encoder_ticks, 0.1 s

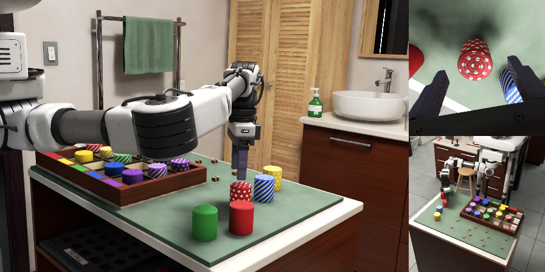R joints 78 95 -80 103 97 -99 66, 683 -218 112, 0 1 -100, 65 76 0, 76. Torso joints 621. Base. Camera -63 -834 405, 70 69 -22, 71 -71 3
2934,3124,1140,3218,3153,923,2802,76,621,0,0,2048

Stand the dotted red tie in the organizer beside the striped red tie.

2936,3118,1133,3210,3141,927,2789,76,621,0,0,2048
